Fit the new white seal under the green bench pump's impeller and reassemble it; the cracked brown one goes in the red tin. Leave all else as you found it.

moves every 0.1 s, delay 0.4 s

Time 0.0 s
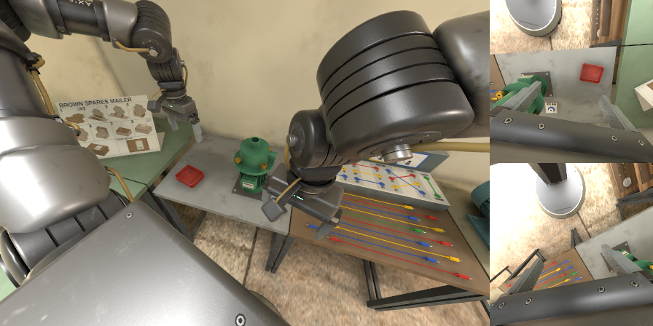C545 R523583293500600500417500556110e580497273 L447582370500600500417500556110e400495333 E534545

hold
B500500503
B500500511
B500500522
B500500534
L498500500 B500500544
R498500500 L498500499 B500500553
L498500499 B500500561
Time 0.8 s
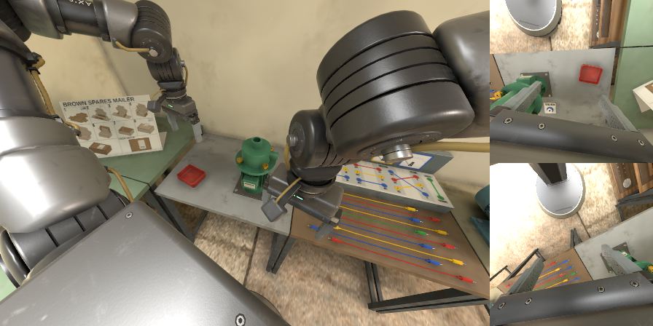C545 R523583293500600500417500556110e580497272 L447582370500600500417500556110e401495334 E534545

B500500568
B500500572
B500500576
B500500579
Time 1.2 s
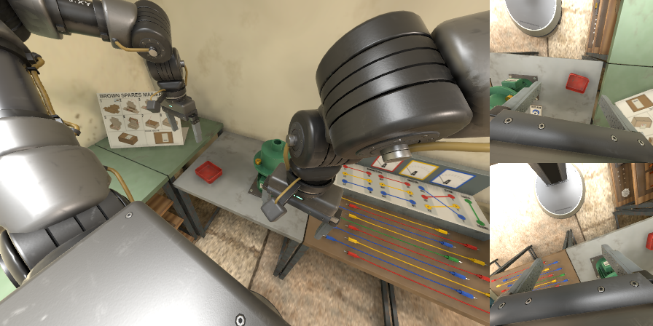C545 R523583293500600500417500556110e581497271 L447582370500600500417500556110e403495335 E534545

B500500579
B500500577
L500499499 B500500575
B500500572
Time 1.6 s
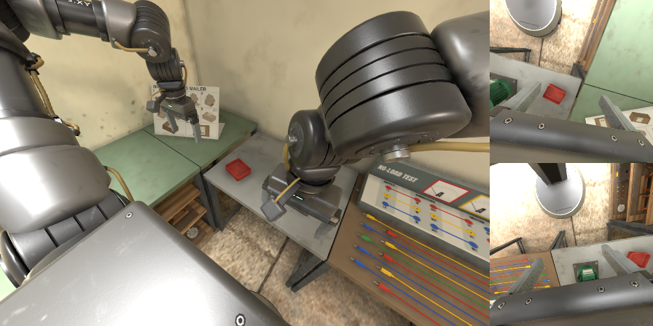C545 R523583293500600500417500556110e581497270 L447582370500600500417500556110e403495335 E534545

B500500566
B500500560
L501500500 B500500550
B500500540
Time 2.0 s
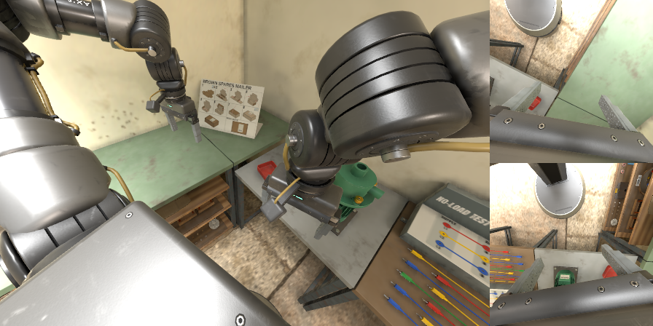C545 R523583293500600500417500556110e580497273 L447582370500600500417500556110e400495332 E534545

B500500531
L502499500 B500500521
B500500510
L502500500 B505500502
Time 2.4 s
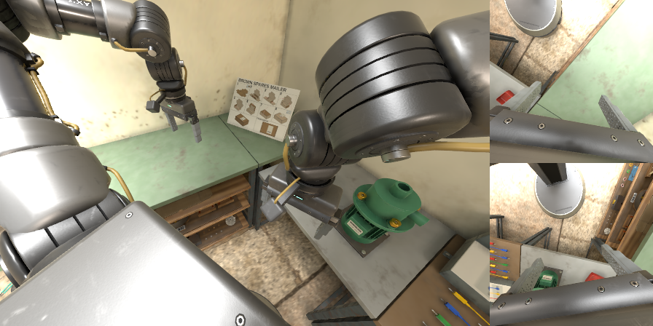C545 R523583293500600500417500556110e581497272 L447582370500600500417500556110e402495334 E534545

R502500500 B516500499
B530500499
B543500500
B552500500
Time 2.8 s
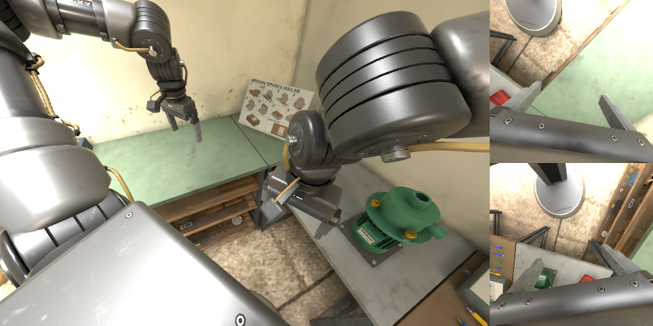C545 R523583294500600500417500556110e580497273 L447582370500600500417500556110e400495333 E534545

B558500500
B562500500
B561500500
B558500501
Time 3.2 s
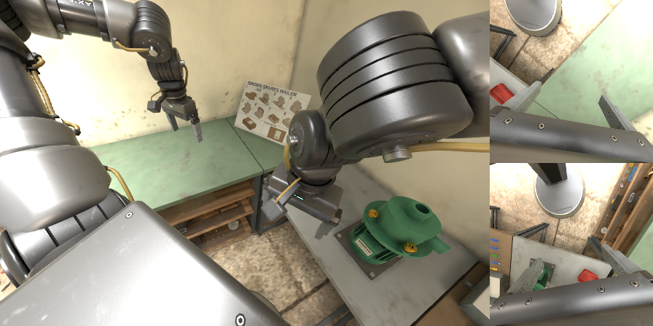C544 R523583294500600500417500556110e578497271 L447582370500600500417500556110e399495331 E534545

B550500501
B542500500
B530500500
B516500500
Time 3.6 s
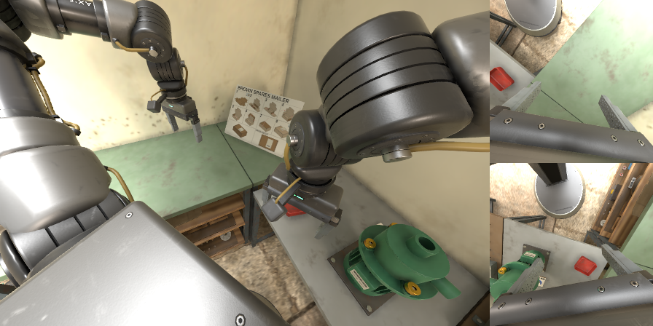C545 R523583293500600500417500556110e578497270 L447582370500600500417500556110e398495330 E534545

B504500497
B499500487
B499500473
L502499500 B500500458
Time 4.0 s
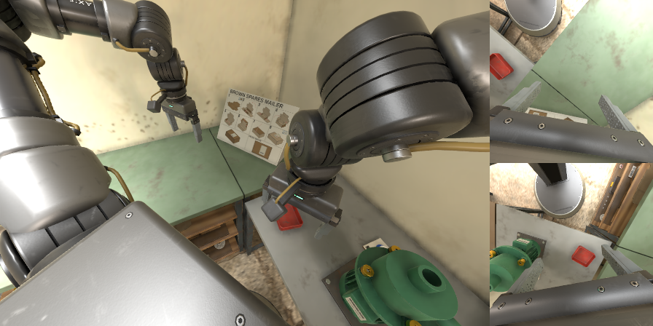C545 R523583293500600499417500556110e579497271 L447582370500600499417500556110e399495331 E534545

R504501502 L505501503 B500500446
B500500437
L502499499 B500500431
R500499497 B500500428
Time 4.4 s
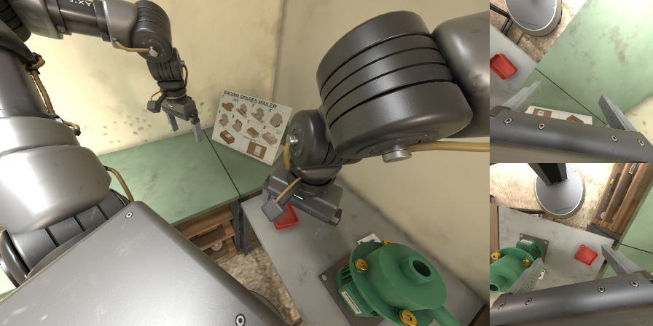C544 R524583294501600500417500556110e580497275 L448582370500600500417500556110e400495332 E534545

B500500426
B500500427
B500500432
B500500440
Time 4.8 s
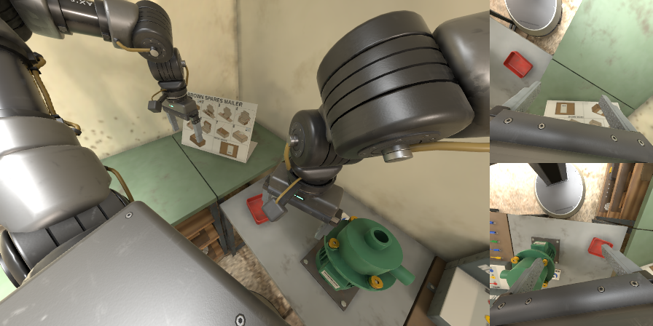C545 R524583293500600500417500556110e580497273 L448582370500600500417500556110e401495333 E534545

B500500450
B500500463
L498500499 B500500477
R498500500 B500500491
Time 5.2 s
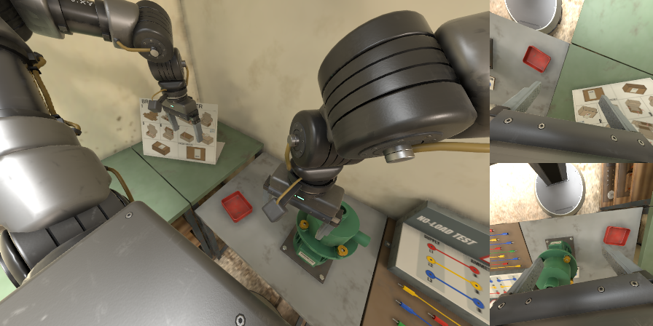C545 R524583293500600500417500556110e579497275 L448582370500600500417500556110e398495331 E534545

L497500500
hold
hold
R501500500
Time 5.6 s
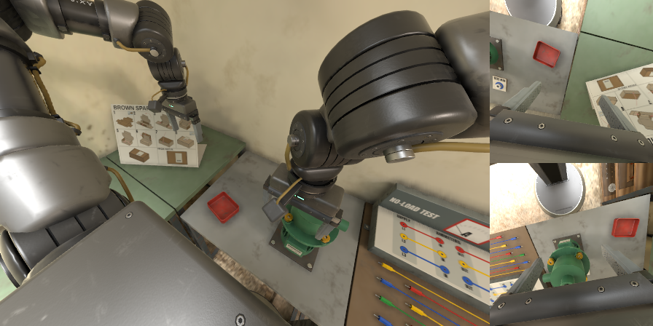C545 R523583293500600500417500556110e580497273 L448582370500600500417500556110e400495333 E534545

hold
hold
hold
E498501
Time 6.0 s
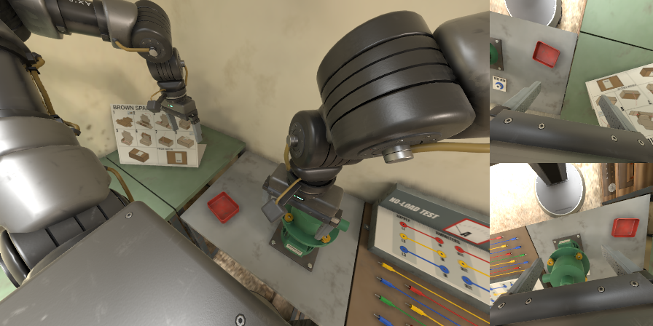C545 R523583293500600500417500556110e580497273 L447582370500600500417500556110e400495333 E534545

E481505
E452514
E420523
E399530
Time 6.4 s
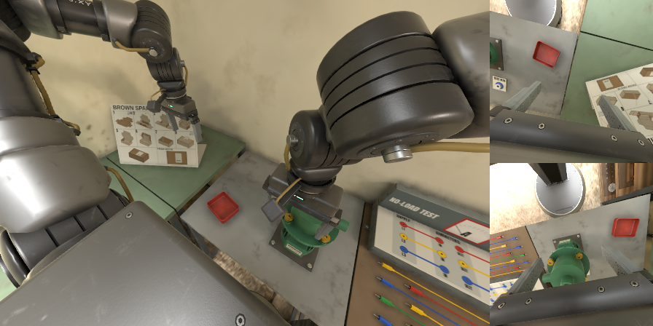C545 R523583293500600500417500556110e580497273 L447582370500600500417500556110e400495333 E534545

E395531
E412526
E443517
hold
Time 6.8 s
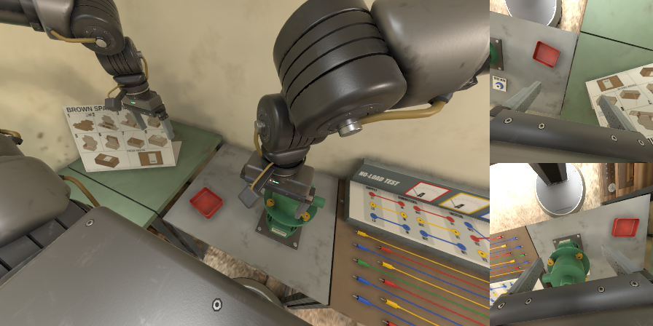C549 R506582299500600500405500531110e565495295 L411580352500600500405500531110e376494303 E518550

hold
hold
hold
hold
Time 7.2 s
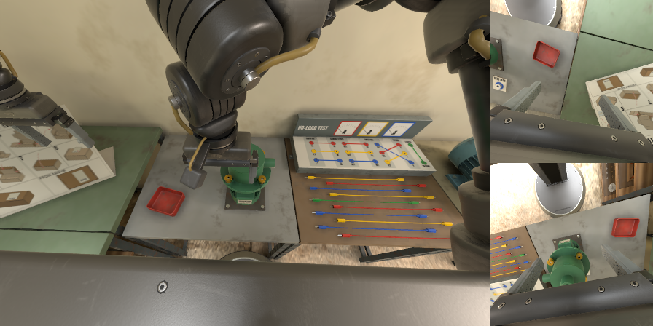C554 R485580300500600500400500501110e544494314 L379579322500600500400500501110e361492265 E501555

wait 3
L499500499
L497499498501499499500
L496499497502498498500
L495500496502497497500
L495500496503497496500e492506486
L494500496503497495500e492506484
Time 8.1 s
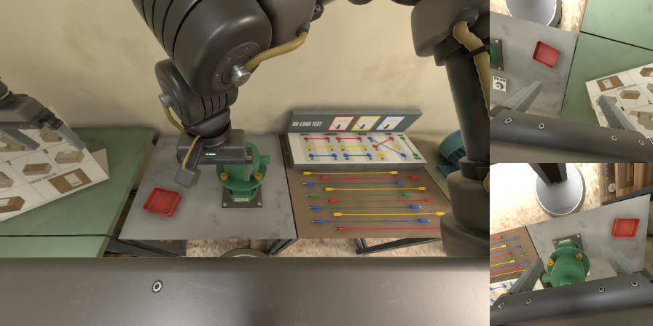C555 R484580300500600500400500500110e543494314 L378579321500600500400500500110e360492263 E500555

L494501495503497495500e490509483
L495502494504497494500e487514481
L495503495505497494500e487516479
L496505495505496493500e487519480
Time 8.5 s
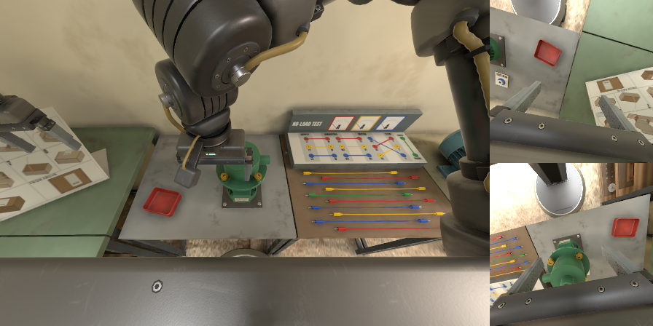C555 R484580300500600500400500500110e543494314 L376579319505600504400505496110e356495256 E500555

L499506496505497491500e486523480
L502507498505498490500e486526482
L505509499505498490500e486530484
L508510501505499489500e486532486
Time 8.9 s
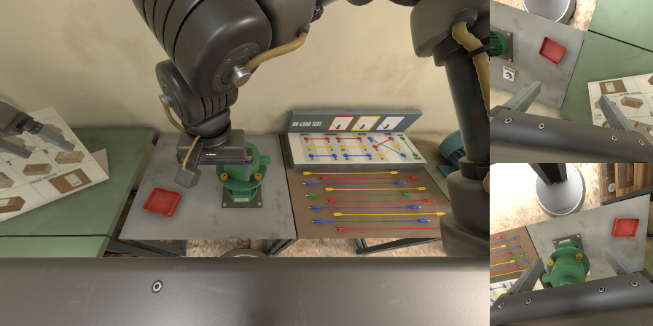C555 R484580300500600500400500500110e543494314 L374580317513599510401514492110e352500250 E500555

L512510504506500488500
L516509507507501488500
L521509509507503488500e490539497
L525508512506504488500e491541504
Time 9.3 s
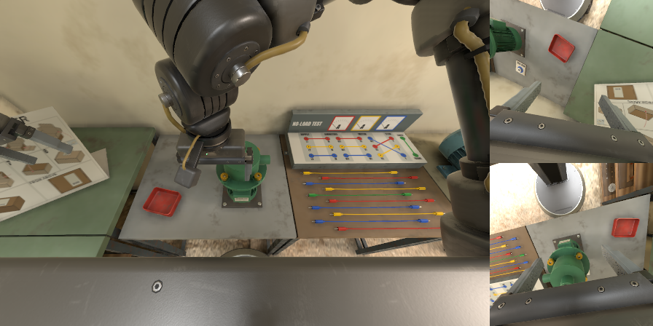C555 R484580300500600500400500500110e543493314 L375583316528594519405530490110e344515240 E500555

L531507515506505487500e493542510
L535504517507507488500e496538515
L539502517506509488500
L543500517505510489500e501533526
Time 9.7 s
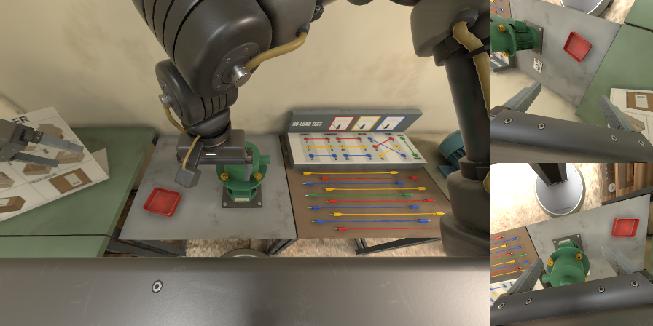C555 R484580300500600500400500500110e543494315 L381587319543586526411546495110e341527239 E500555

L547498517504511490500e504528532
L549496515503512492500e507522537
L552496512502513493500e509519542
L552495509501514495500e512512545
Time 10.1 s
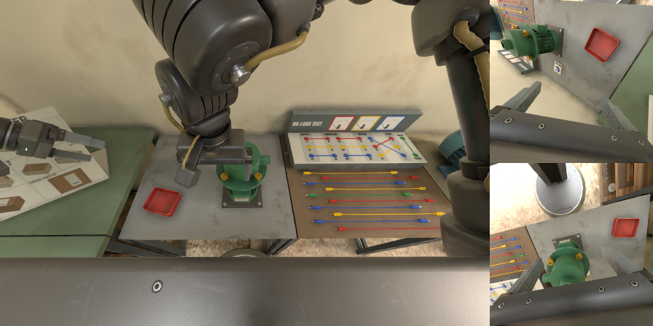C555 R484580300500600500400500500110e543494314 L396589326561574528421561509110e339544245 E500555

L552493506501515497500e515505545
L550493503501515499500e516496546
L547493500501515502500e518489547
L543492499501515504500e521483545
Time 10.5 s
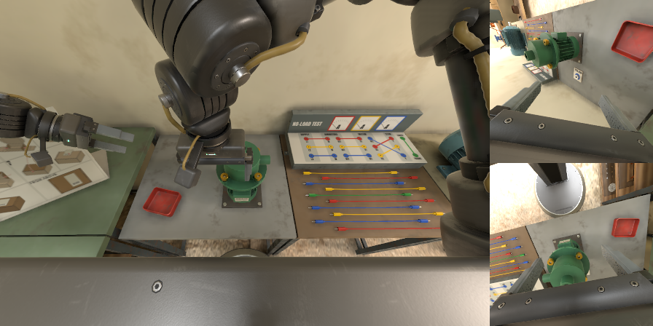C555 R484580300500600500400500500110e543494314 L417588332574564519433570525110e341555261 E500555

L539492497501515506500e524475541
L535492495501514508500e524471539
L530493494502513510500e528465534
L524494495503512512500e528462530
